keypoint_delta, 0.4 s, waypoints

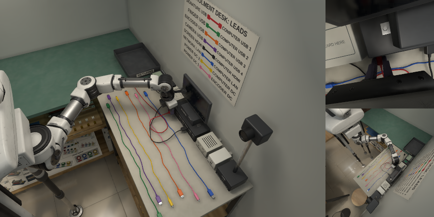R 50 943 810, 15 99 8, 45 0 -89, 16. Base. Camera 976, 0 75 66, 100 -1 0

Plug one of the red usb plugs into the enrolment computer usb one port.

R504501503508501485493500513 B501500499
